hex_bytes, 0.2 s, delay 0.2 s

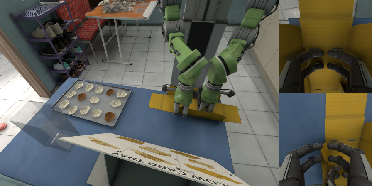R 157 524 375, 0 100 0, 27 0 96, 9, tips 18 -13 131, 18 12 130, -18 13 131, -18 -13 131. L 279 556 403, -1 100 -1, -28 -1 -96, 7, tips 19 11 130, 18 -11 130, -18 -11 130, -18 12 131. Base. Camera 555, -4 73 68, 100 5 0

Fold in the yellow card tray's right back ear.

9188017FE80180B800EFA8008008008008008008008008008008107FF800800800800800800E447F480A8038007F28018007F180C800800800800800800
